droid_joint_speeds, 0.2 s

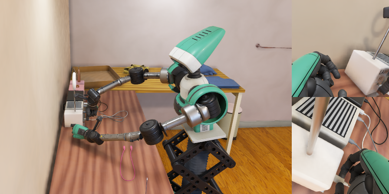R joints 87 37 -91 73 58 -91 135, 617 -282 31, 16 17 -97, -5 -98 -18, 1, tips 17 35 106, 19 58 108, 7 45 63, -10 43 56, -22 42 51. L joints 73 6 -92 44 20 17 111, 655 -152 51, -2 -90 -44, -95 16 -27, 12, tips 17 -28 107, 18 -66 108, 6 -43 74, -10 -41 66, -22 -39 59. Torso joints 217. Base. Camera 607 1370 893, -20 -90 -38, -98 18 7

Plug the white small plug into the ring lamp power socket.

[0.00, -0.06, 0.01, -0.10, 0.01, -0.01, 0.00, 1.00, 0.000, 0.000, 0.000, 0.000, 0.000, 0.000, 0.000, 0.000, 0.000, 0.000, 0.000, 0.000, 0.000, 0.000, 0.000, 0.00, 0.00, 0.00, -0.01, 0.00, 0.00, 0.00, 0.87, 0.000, 0.000, 0.000, 0.000, 0.000, 0.000, 0.000, 0.000, 0.000, 0.000, 0.000, 0.000, 0.000, 0.000, 0.000, 0.000, 0.000, 0.000, 0.00]
